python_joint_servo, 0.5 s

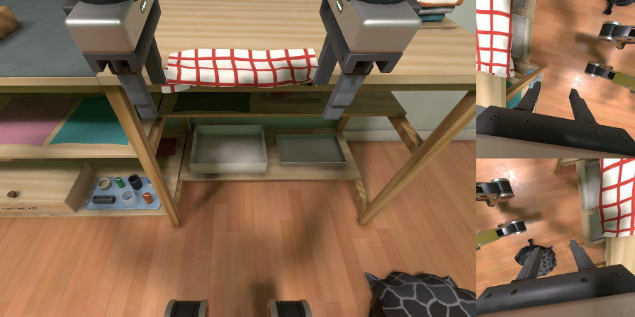R joints 116 39 -91 114 -73 93 -15, 384 -119 872, 14 0 -99, 99 1 14, 56. L joints 126 37 -104 113 -68 85 -17, 387 115 871, 14 0 -99, -99 -1 -14, 56. Torso joints 183. Base. Head 0 50. Camera 117 0 1052, 64 0 -77, 0 -100 0
right.servo_j([2.023, 0.680, -1.591, 1.996, -1.275, 1.627, -0.262])
right.gripper.move(0.056)
left.servo_j([2.204, 0.638, -1.810, 1.977, -1.183, 1.484, -0.292])
left.gripper.move(0.056)
torso.move(0.183)
base.move(0.000, 0.000, 0.000)
head.move(0.000, 0.871)

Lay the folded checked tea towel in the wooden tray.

right.servo_j([2.008, 0.711, -1.649, 2.105, -1.641, 1.499, -0.171])
left.servo_j([2.203, 0.646, -1.871, 2.089, -1.553, 1.335, -0.152])
head.move(-0.002, 0.874)
